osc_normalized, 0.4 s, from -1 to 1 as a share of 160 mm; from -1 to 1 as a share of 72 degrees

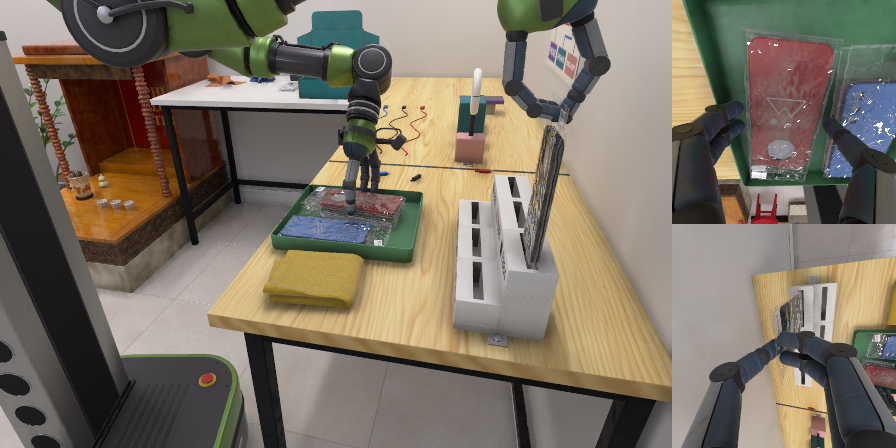R 790 -241 1080, 24 -7 -97, -94 22 -25, 0, tips 0 -9 145, 12 2 139, -12 2 139. L 584 63 846, 0 0 -100, -35 -94 0, 87, tips 0 53 145, 12 -52 147, -12 -52 147. Base. Camera 568 -723 1203, -4 88 -47, 100 2 -4

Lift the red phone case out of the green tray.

[0.003, 0.003, -0.016, 0.000, 0.000, 0.000, 0.99, 0.000, 0.000, 0.000, 0.000, 0.000, 0.000, 0.000, 0.000, 0.000, -0.001, -0.003, -0.004, 0.000, 0.000, 0.000, -0.39, 0.000, 0.000, 0.000, 0.000, 0.000, 0.000, 0.000, 0.000, 0.000, 0.000, 0.000, 0.000]
